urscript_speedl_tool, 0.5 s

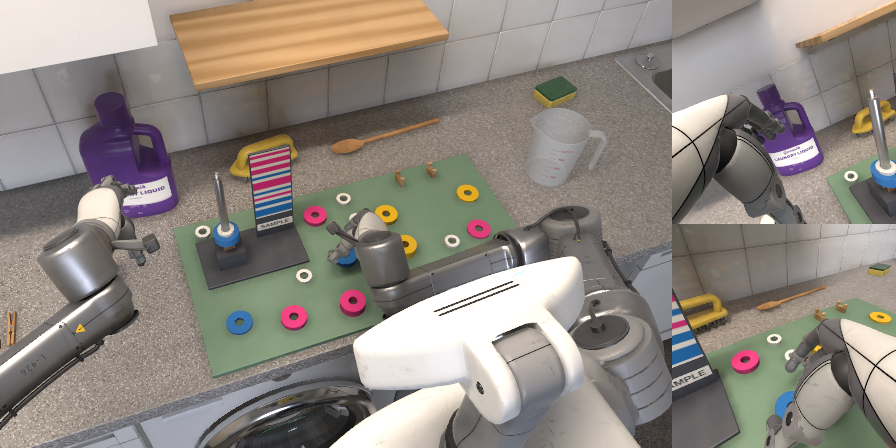R 33 983 770, -51 82 27, 47 0 88, 36, tips 13 15 126, 16 87 128, 7 47 80, -11 43 71. L -311 808 660, 13 91 40, 34 34 -88, 104, tips 9 10 133, 25 -112 135, 6 -113 135, -11 -113 131. Camera 1054, 2 77 64, 100 -3 0

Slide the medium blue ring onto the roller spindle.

speedl(in_tool([-0.038, 0.007, 0.033, -0.01, 0.01, 0.02]), a=5) # right
rq_move(166) # right
set_thumb([0.000, 0.000, 0.000]) # right
set_index([0.000, 0.000, 0.000]) # right
set_middle([0.000, 0.000, 0.000]) # right
set_ring([0.000, 0.000, 0.000]) # right
speedl(in_tool([0.000, 0.000, 0.000, 0.00, 0.00, 0.00]), a=5) # left
rq_move(0) # left
set_thumb([0.000, 0.000, 0.000]) # left
set_index([0.000, 0.000, 0.000]) # left
set_middle([0.000, 0.000, 0.000]) # left
set_ring([0.000, 0.000, 0.000]) # left
